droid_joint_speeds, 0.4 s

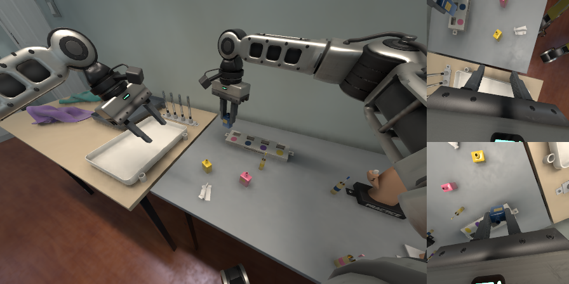R joints 104 35 -96 79 101 -94 106, 517 -188 151, -1 0 -100, 88 48 -1, 30. L joints 86 30 -68 88 101 -89 104, 476 46 175, -4 -44 -90, -72 64 -28, 56. Torso joints 304. Base. Head -16 41. Camera 121 -23 406, 73 -21 -65, -27 -96 0

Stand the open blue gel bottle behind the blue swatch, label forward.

[-0.21, 0.37, -0.11, -0.09, -0.18, 0.23, -1.04, 0.82, 0.33, -0.42, -0.35, -0.19, -0.28, -0.55, -0.38, 0.49, 0.004, 0.000, 0.000, 0.000, 0.00, 0.00]
